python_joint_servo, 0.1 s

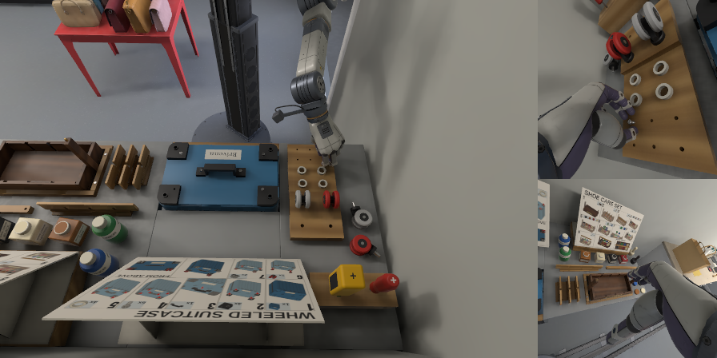R joints 114 10 -87 110 -102 95 -81, 446 68 466, 0 0 -100, 100 0 0, 96, tips 15 -12 123, 21 106 124, 4 106 125, -13 107 122, -28 104 102. L joints -44 17 41 111 4 -60 41, 149 606 31, -18 10 -98, -45 -90 -1, 19, tips 14 -30 124, 23 -64 125, 6 -63 125, -10 -41 66, -22 -39 60. Torso joints 820. Base. Camera 618 762 723, -38 -30 -87, -63 78 1
right.servo_j([1.987, 0.178, -1.515, 1.915, -1.780, 1.659, -1.421])
right.gripper.move(0.096)
right.move_thumb(0.015, -0.012, 0.123)
right.move_index(0.021, 0.106, 0.124)
right.move_middle(0.004, 0.106, 0.125)
right.move_ring(-0.013, 0.107, 0.122)
right.move_little(-0.028, 0.104, 0.102)
left.servo_j([-0.773, 0.290, 0.714, 1.932, 0.078, -1.045, 0.724])
left.gripper.move(0.019)
left.move_thumb(0.014, -0.030, 0.124)
left.move_index(0.023, -0.064, 0.125)
left.move_middle(0.006, -0.063, 0.125)
left.move_ring(-0.010, -0.041, 0.066)
left.move_little(-0.022, -0.039, 0.060)
torso.move(0.820)
base.move(0.000, 0.000, 0.000)

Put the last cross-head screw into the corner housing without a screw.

right.servo_j([1.987, 0.178, -1.515, 1.914, -1.780, 1.659, -1.421])
left.servo_j([-0.772, 0.290, 0.713, 1.930, 0.079, -1.044, 0.723])
left.gripper.move(0.018)
left.move_thumb(0.015, -0.032, 0.124)
left.move_index(0.024, -0.062, 0.125)
left.move_middle(0.006, -0.062, 0.125)
left.move_little(-0.021, -0.039, 0.060)
